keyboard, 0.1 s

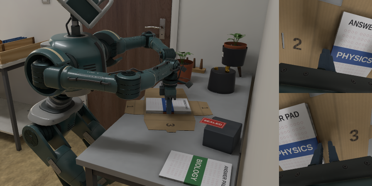R 138 538 1108, 1 100 0, -2 0 -100, 15. L 146 537 1293, 1 100 -1, -3 -1 -100, 0. Base. Camera 569, 0 38 92, 100 -1 0

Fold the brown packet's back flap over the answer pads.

R> a1 r2 s7 z36 L> d10 r7 s6
